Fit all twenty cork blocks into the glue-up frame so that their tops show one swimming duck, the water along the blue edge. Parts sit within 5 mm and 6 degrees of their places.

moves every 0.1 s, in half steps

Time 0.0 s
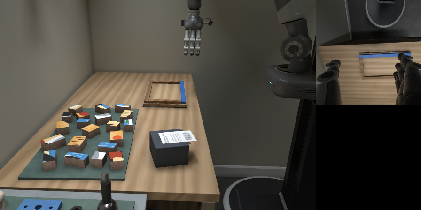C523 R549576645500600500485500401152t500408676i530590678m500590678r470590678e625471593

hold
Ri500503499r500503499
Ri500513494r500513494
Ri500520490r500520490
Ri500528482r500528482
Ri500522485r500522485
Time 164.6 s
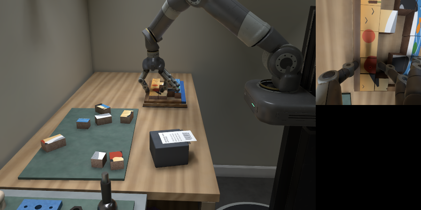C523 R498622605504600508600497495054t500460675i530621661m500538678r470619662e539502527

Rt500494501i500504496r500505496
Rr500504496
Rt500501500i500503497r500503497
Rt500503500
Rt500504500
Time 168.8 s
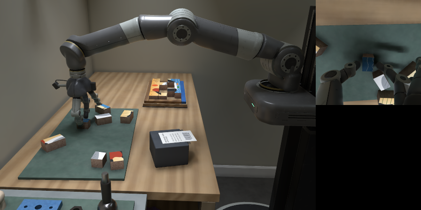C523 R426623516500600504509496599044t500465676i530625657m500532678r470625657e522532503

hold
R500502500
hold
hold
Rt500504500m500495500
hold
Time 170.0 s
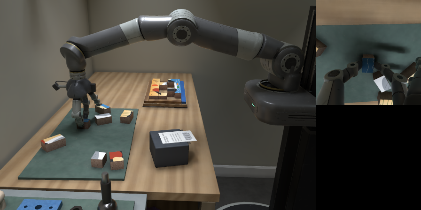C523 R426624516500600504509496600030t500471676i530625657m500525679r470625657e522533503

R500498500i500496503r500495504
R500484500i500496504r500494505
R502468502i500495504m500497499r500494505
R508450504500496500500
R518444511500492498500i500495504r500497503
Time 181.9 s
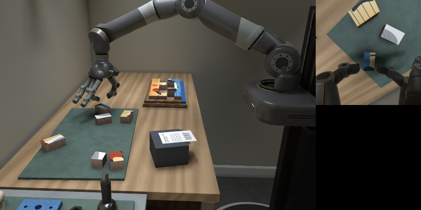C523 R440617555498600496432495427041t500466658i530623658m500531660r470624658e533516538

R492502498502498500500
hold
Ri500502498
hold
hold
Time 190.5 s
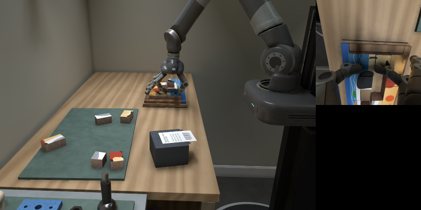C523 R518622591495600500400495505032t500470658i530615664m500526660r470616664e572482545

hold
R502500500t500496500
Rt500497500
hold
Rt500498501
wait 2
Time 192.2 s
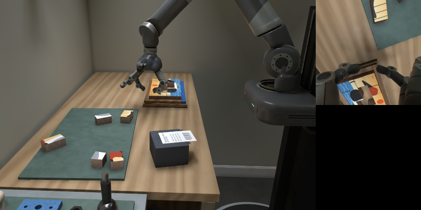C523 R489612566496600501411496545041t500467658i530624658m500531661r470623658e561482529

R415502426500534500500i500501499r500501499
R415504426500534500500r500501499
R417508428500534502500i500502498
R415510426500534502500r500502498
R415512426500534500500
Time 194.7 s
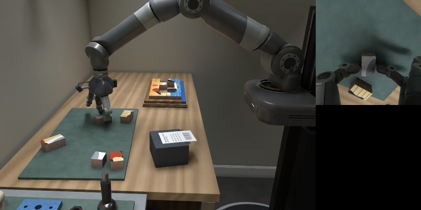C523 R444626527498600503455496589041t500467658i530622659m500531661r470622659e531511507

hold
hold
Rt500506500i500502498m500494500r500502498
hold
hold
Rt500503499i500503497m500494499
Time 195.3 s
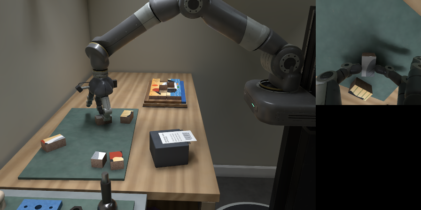C523 R444626527498600503455496589029t500472658i530621660m500525661r470621660e531511507

Rt500502500m500494500
Rt500498499m500499499
Rt500499499i500502498m500498498r500502498
Ri500501499m500498498r500500499
Rt500502499i500499500m500497499r500499500
hold
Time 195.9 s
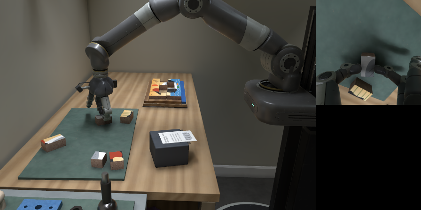C523 R444626527498600503455496589029t500471658i530618663m500523660r470617664e531511507

Ri500501499r500502498
hold
hold
R500498500
R500492500
R500480500
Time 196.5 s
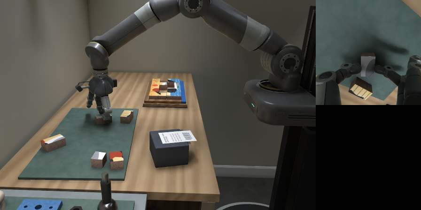C523 R444625527498600503455496589029t500471658i530616664m500523660r470615665e531510507

R502468502
R506452508500498500500
R511444517500496500500
R527454533500490500500
R542470554498482498500
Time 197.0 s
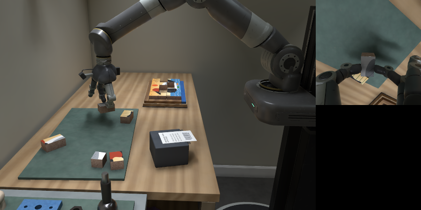C523 R449613532498600503450496586029t500471658i530616664m500523660r470615665e536503509

R557484575496476496500
R570492591496472496500
R576494595496470498500
R576494595496470498500
R576496595496470496500
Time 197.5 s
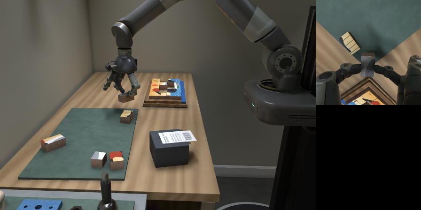C523 R468611557499600500428500569029t500471658i530616664m500523660r470615665e546493523

R576498597498470494500
R576498596498470494500
R576500596498470496500
R574500597498470496500
R576502596498470494500
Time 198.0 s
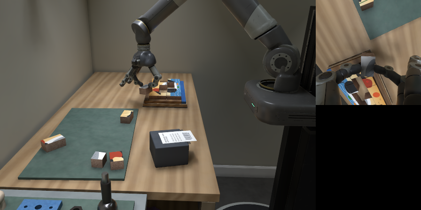C523 R489611584503600498411504545029t500471658i530616664m500523660r470615665e555489537

R574502595498470494500
R574502595498470494500
R576504596498470494500
R574506593500472496500
R566506583500474496500
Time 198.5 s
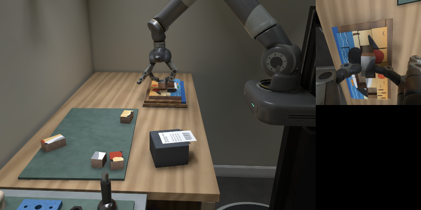C523 R509612610508600498402509518029t500471658i530616664m500523660r470615665e562491550

R555504569500478496500
R542502552500484496500
R528502537500488498500
R517502523502492498500
R509500512
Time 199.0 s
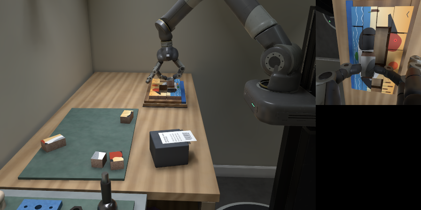C523 R518613621511599499401511505029t500471658i530616664m500523660r470615665e565493557

hold
hold
R500500500
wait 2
R498504500498498500500
R498508500
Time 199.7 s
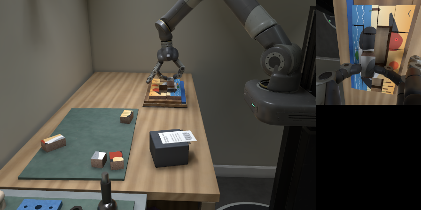C523 R518613621511599499401511505029t500471658i530616664m500523660r470615665e565493557

R498512500
R500512498
R498508498
R496504500500500502500
R500504500502500510500
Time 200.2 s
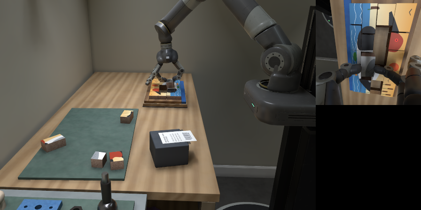C523 R517616621510600499401510505029t500471658i530616664m500523660r470615665e564494558

R508508500501500520500
R510512498501500522500
R508514500499500516500
R502514498500500510500
R502512498
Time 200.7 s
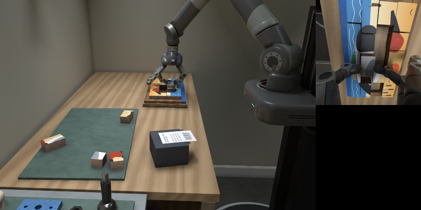C523 R519619621495600499400496505029t500471658i530616664m500523660r470615665e571491560

R504512498
R502514496
R500510496
R500506498
hold
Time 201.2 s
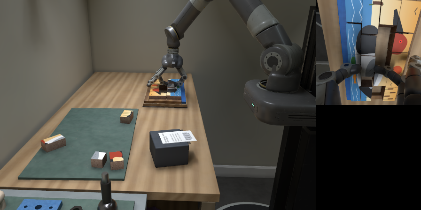C523 R519622621495600500400495505029t500471658i530616664m500523660r470615665e571491560

hold
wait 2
Rt500501500i500502499m500498499r500502498
R500502500t500501500i500501500m500499500r500501500
Rt500498500m500502500
Rt500497500m500503500
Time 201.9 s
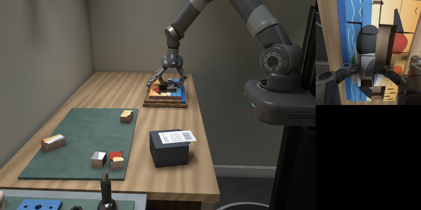C523 R519622621495600500400495505030t500471658i530617664m500524660r470614666e571491561

Rt500495500i500499501m500505500r500501500
Rr500498502
Rt500496500r500498502
Rt500497500r500499500
Rr500501499
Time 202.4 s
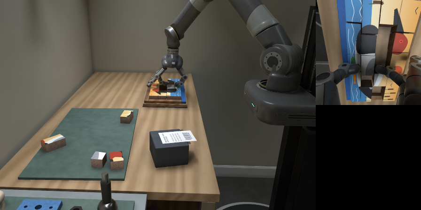C523 R519622621495600500400495505039t500466657i530616664m500528660r470612668e571491561

Rt500498501
Rr500504497
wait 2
R496474492t500496501i500503498m500505500r500506495
R491452482i500505495r500507495
R480452465t500499500i500506494r500506496
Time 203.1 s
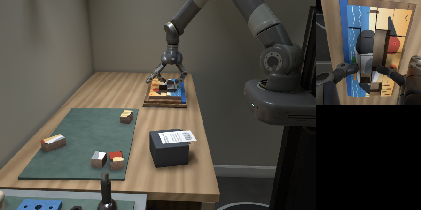C523 R518617619495600500400495505045t500463658i530617663m500532660r470613667e572489558

R468472447500502498500t500501500i500505496r500505496
R453486424i500507494r500506495
R446490407500502500500t500502500i500507494r500508493
R442492399500504500500
R442494399
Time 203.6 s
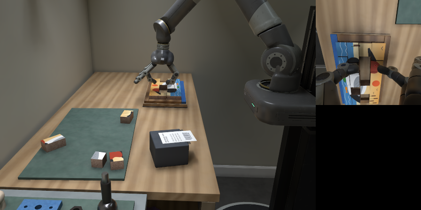C523 R504612595496600500400496508046t500464658i530623658m500533660r470624658e569484546

R440498399500502500500i500502498
R440500401500504500500
R442502399e479500467
R442504399500502500500i500502498
R444508401500504500500
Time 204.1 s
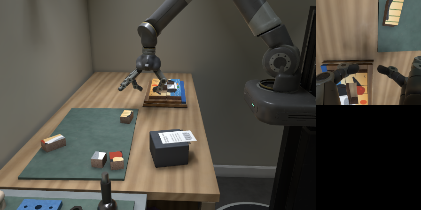C523 R488612567496600501401496511046t500465658i530623659m500533660r470624657e563483535

R442510399
R442512401500502500500i500503497
R444514403
R450514412498502502500
R457512426498502502500
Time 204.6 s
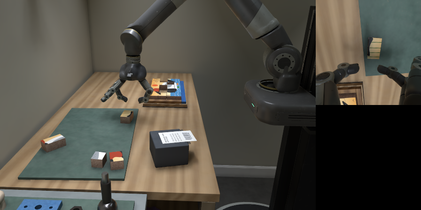C523 R474616541496600501401496513046t500465658i530622659m500533660r470624657e554487524

R468510447500502502500
R478508463
R485506477
R493502488
hold
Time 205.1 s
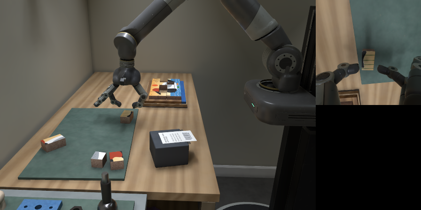C523 R469618534496600501401496514046t500465658i530622659m500533660r470624657e550489520

R500500498
hold
hold
R500514502500502500500
R500528502
R498534502
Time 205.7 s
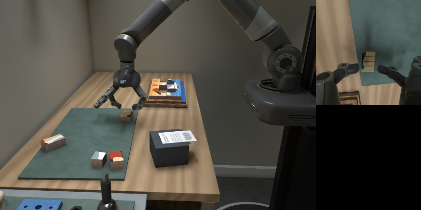C523 R469621534496600501401496515046t500465658i530622659m500533660r470624657e548491520

R498530502
R500522500
R502514500
R500506500
hold
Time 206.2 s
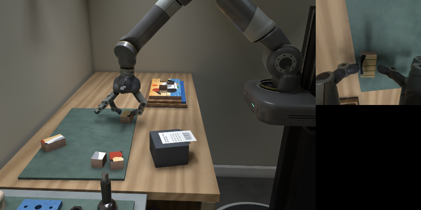C523 R469626534496600501401496515046t500465658i530622659m500533660r470624657e546493521

hold
hold
Rt500503500i500502498m500495500
hold
Rm500495500
Rt500506500i500503497m500495500
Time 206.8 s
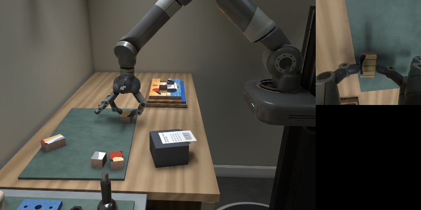C523 R469626534496600501401496515039t500467658i530621660m500529660r470624657e546493521

Rm500495500
Rm500495500
Rt500499499m500499499
Rt500500499i500502498m500498499r500497503
Ri500501499m500498498r500495505
Rt500501499i500500499m500497499
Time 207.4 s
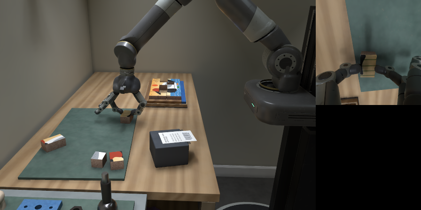C523 R468626534496600501401496515033t500469658i530620661m500526660r470624658e546493521

Ri500500499r500497502
Ri500501499
Rr500499501
R500498500r500497503
R500496500
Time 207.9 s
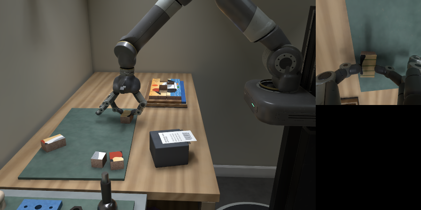C523 R469626534496600501401496515033t500469658i530616665m500526660r470620661e546493521

R500488500r500499500
R500476500
R502460504
R505446512
R513448531498500498500
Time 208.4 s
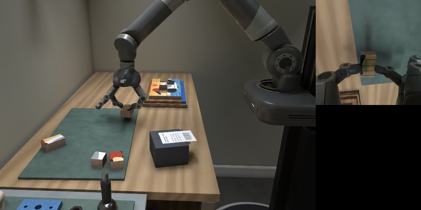C523 R469618535495600501401495515033t500469658i530616665m500526660r470613667e550489521

R520462551498500496500
R527478577500498496500
R536490600500498496500
R541494614498498496500
R541494620498498496500
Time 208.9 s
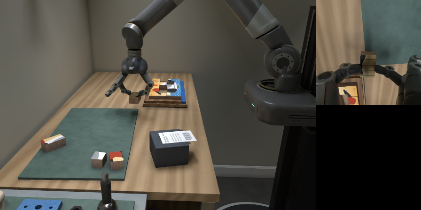C523 R477612557498600500401498513033t500469658i530616665m500526660r470613667e555487530

R543496618500498496500
R543498618500498496500
R543498616500498494500
R541498618500498494500
R541500616500496496500
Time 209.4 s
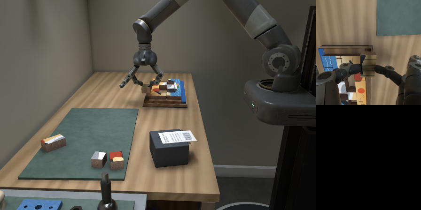C523 R489611590503600499401503511033t500469658i530616665m500526660r470613667e558490544

R543502616
R543502618500498496500
R543502618500498496500
R541506616502498496500
R543506616502498496500
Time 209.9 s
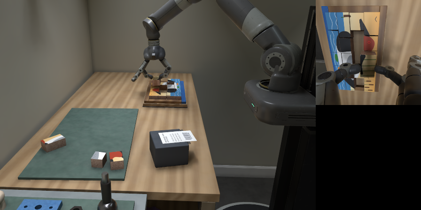C523 R501612622506600499401506508033t500469658i530616665m500526660r470613667e559500560

R539504608500498496500
R534504596500498496500
R527504575502498498500
R520504553
R512502535
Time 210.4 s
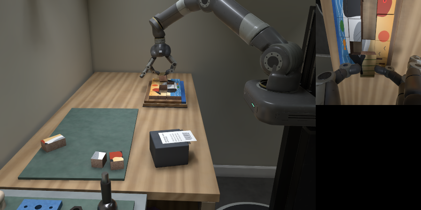C523 R509613646509600499401509506033t500469658i530616665m500526660r470613667e560512572

R507500520500498498500
R504500510
R502500502502500500500
hold
hold
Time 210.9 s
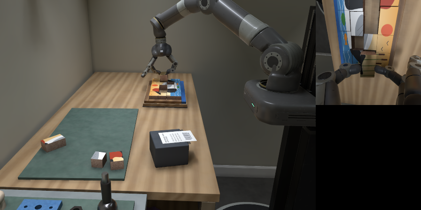C523 R510613649509600500401509505033t500469658i530616665m500526660r470613667e560513573

hold
R496504500498500500500
R494508502
R496514502
R500514500
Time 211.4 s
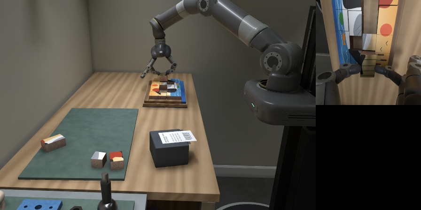C523 R509615649510600499401510505033t500469658i530616665m500526660r470613667e559515574

R498508496500500502500
R496504496
R500504498502500510500
R504508498501500518500
R508510498501500518500
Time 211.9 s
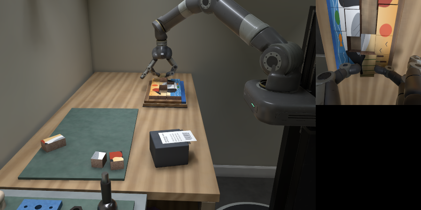C523 R509617648502600499400502505033t500469658i530616665m500525660r470613667e562512575

R506514500501500514500
R504514500500500508500
R502510500500500504500
R500512500
R498512500
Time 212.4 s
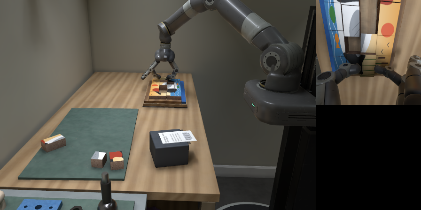C523 R510620648495600500400495505033t500469658i530616665m500525660r470613667e566510576

R498510500
R500506500
hold
hold
hold
R500502500t500501500i500502499m500499499r500503498
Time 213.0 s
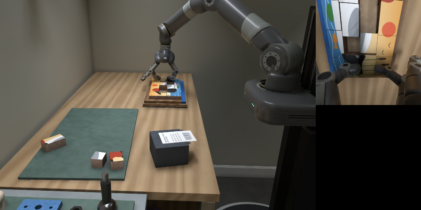C523 R510622648495600500400495505033t500469658i530616665m500525660r470613667e565511576

Rt500499500i500501500m500499500r500501500
Rt500498500m500502500
Rt500497500m500503500
Rt500495500m500505500r500498501
Rr500497502
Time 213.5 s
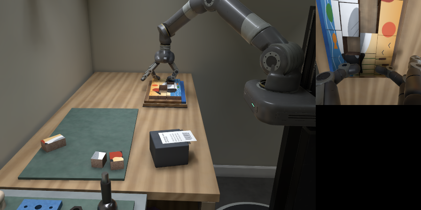C523 R510622648495600500400495505039t500466657i530616665m500528660r470612667e565511576

Rt500496500r500497502
Rt500497501
Rt500497501r500499501
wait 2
R496476494t500497501i500503498m500503500r500506496
R489452483500502500500i500506495r500511492
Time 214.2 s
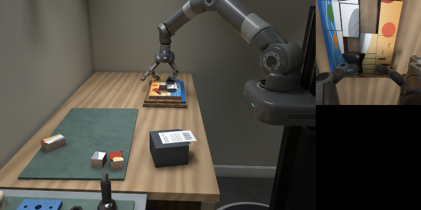C523 R510621648496600500400496505045t500462658i530616664m500530660r470611668e565510575

R478454463498504500500t500501500i500506494r500511491
R467474440496506500500t500503500i500506495
R452488420496510500500i500504496r500505496
R442492403496512500500
R439494393496512500500
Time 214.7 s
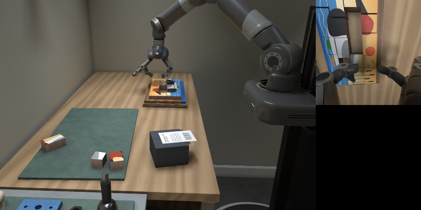C523 R499613630495600498401495513046t500464658i530622659m500533660r470620661e562502565

R439496393494512500500i500504496r500505496
R439496395494514502500i500505496
R439496395496514502500
R439496393494512502500i500504496
R439496395494512502500i500501499
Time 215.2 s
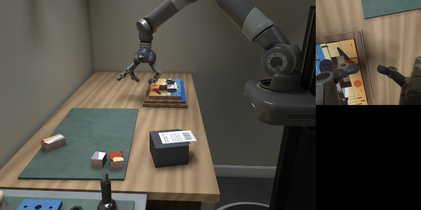C523 R482612601494600494403495526045t500464658i530624657m500533660r470624657e556497552

R439498397496512500500
R439500395496512500500
R439500393494512502500
R439500395494512504500
R439500397496512504500
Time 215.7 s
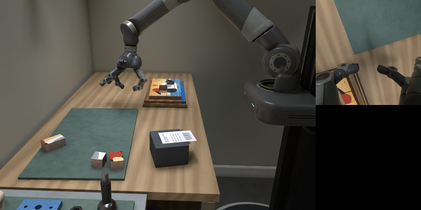C523 R467612575492599491407496536045t500464658i530624657m500533660r470624657e549496540

R439500395496512502500
R439502393496512502500
R439502395496512504500
R441502395496512504500
R441504395496514504500
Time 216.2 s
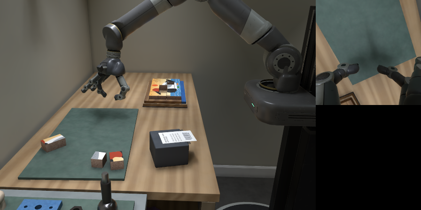C523 R448612543489599488413496548045t500464658i530624657m500533660r470624657e541500527

R439506395496514504500
R439506395496512504500
R439506395496512504500
R441506395496512504500
R439508395496512504500
